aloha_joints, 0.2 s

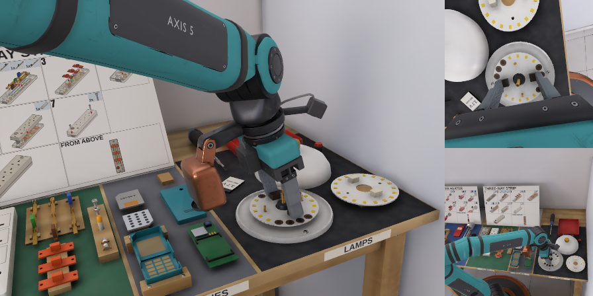R joints -6 -19 131 -10 56 -139, 482 11 32, 21 -12 -97, -51 -86 0, 67. Camera -18 -269 369, 72 57 -39, 60 -80 -7
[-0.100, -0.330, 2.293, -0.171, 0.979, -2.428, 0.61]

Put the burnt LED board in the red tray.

[-0.102, -0.340, 2.266, -0.167, 1.016, -2.434, 0.50]
